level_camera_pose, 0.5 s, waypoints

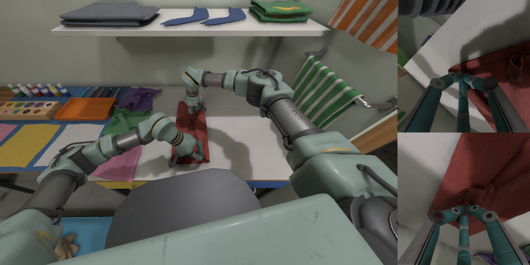R -30 524 570, -1 97 26, -99 3 -12, 2, tips 0 -8 147, 8 5 148, -8 6 148. L 1 533 282, 53 85 1, -85 53 -1, 1, tips 0 7 147, 8 -4 147, -8 -5 148. Base. Head -12 52. Camera 1312, 0 79 61, 100 0 0
R493631392499597526401503488002t500500500i500500500m500500500 L500633321553585501415553499001t500500500i500500500m500500500 B500500500 E500500

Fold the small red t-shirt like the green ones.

R492631392499597525401503488027t500484499i513506499m488506499 L500633320538592501408538498021t500513499i510493499m490496499
